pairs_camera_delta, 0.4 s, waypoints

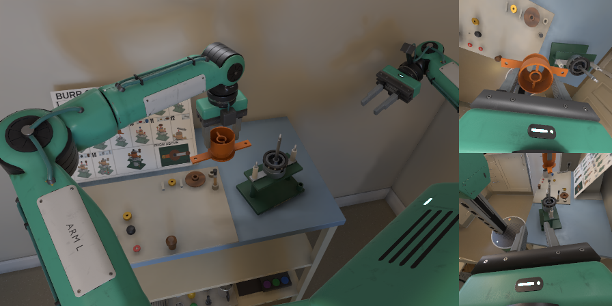R 401 -134 902, -77 64 0, -52 -63 58, 36. L -20 -37 805, -3 70 71, 91 -28 31, 67. Base. Camera 841, 3 -70 -71

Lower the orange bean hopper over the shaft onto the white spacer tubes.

R: position x=+0 y=+0 z=+0 rotation rx=+0.0 ry=+0.0 rz=+0.0 | L: position x=+149 y=-63 z=+20 rotation rx=+0.6 ry=-3.9 rz=-4.0 grip=-10 | base forward=+0 left=+0 turn_left=+0.0
